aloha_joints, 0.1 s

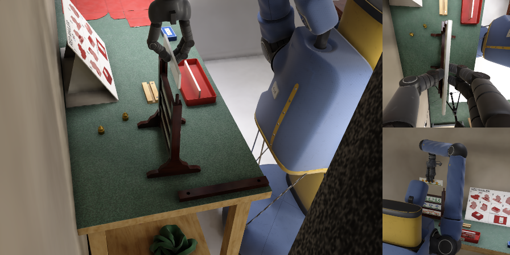R joints 160 -1 -125 84 -74 77 -19, 601 116 369, -7 0 -100, -100 1 7, 2, tips 0 -14 176, 15 10 177, -15 10 177. Torso joints 320. Base. Camera 830 1099 1010, -22 -71 -67, -97 24 6
[2.801, -0.012, -2.183, 1.464, -1.290, 1.348, -0.329, 0.01, 0.000, -0.014, 0.176, 0.015, 0.010, 0.177, -0.015, 0.010, 0.177, 0.320, 0.000, 0.000, 0.000]

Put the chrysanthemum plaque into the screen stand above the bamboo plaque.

[2.768, 0.012, -2.146, 1.485, -1.289, 1.303, -0.286, 0.00, 0.000, 0.010, 0.163, 0.015, -0.009, 0.169, -0.015, -0.008, 0.169, 0.320, 0.000, 0.000, 0.000]
